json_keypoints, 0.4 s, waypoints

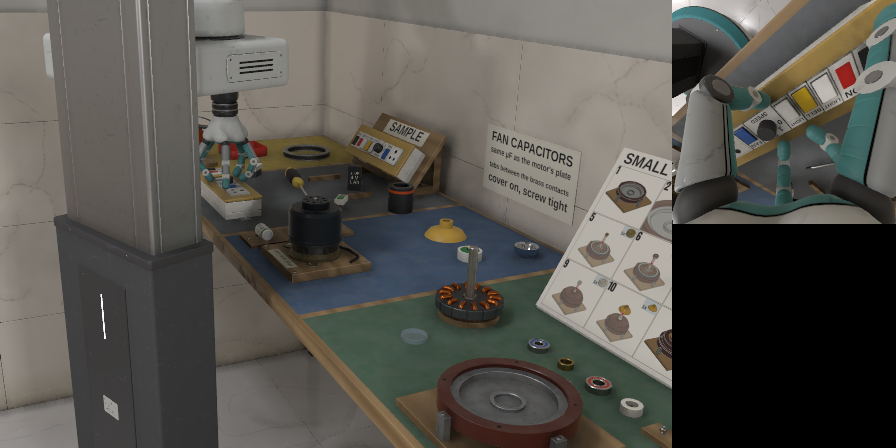R 358 316 59, -1 0 -100, 93 -37 -1, 60, tips 0 -38 140, 112 -37 130, 22 30 139, -22 31 139, -113 -37 129. Base. Camera -742 -1060 544, 69 64 -32, 68 -73 2
{"arm": {"points": [358.6, 315.9, 179.4, 320.8, 330.7, 59.6, 395.1, 301.4, 59.2], "thumb": [0.0, -38.1, 139.7], "index": [112.3, -36.6, 129.5], "middle": [22.0, 30.5, 139.2], "ring": [-22.4, 30.8, 139.5], "little": [-112.8, -36.7, 129.2]}, "base": [0.0, 0.0, 0.000]}

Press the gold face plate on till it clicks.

{"arm": {"points": [357.4, 315.6, 164.7, 319.6, 330.4, 44.9, 394.1, 301.1, 44.5], "thumb": [0.0, -37.5, 139.5], "index": [112.2, -36.6, 130.2], "middle": [22.3, 30.7, 139.3], "ring": [-22.7, 30.3, 139.6], "little": [-112.2, -36.1, 129.5]}, "base": [-0.1, 0.0, 0.000]}
